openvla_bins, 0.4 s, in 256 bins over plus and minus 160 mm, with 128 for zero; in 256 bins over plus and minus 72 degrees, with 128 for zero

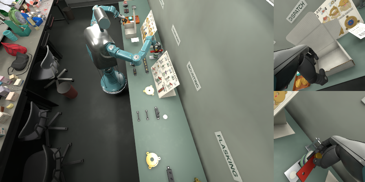R 236 -507 1393, 3 44 90, 93 -33 13, 17, tips 15 31 124, 24 61 125, 6 66 126. L -188 -929 1576, 4 44 90, -93 35 -13, 24, tips 16 -20 106, 16 -74 107, 6 -43 74. Base. Camera 1168, -3 -44 -90

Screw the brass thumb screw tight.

129 127 128 130 161 194 7 127 127 129 128 128 128 128 128 128 128 128 128 128 128 128 64 128 128 128 128 128 128 128 128 128 128 128 128
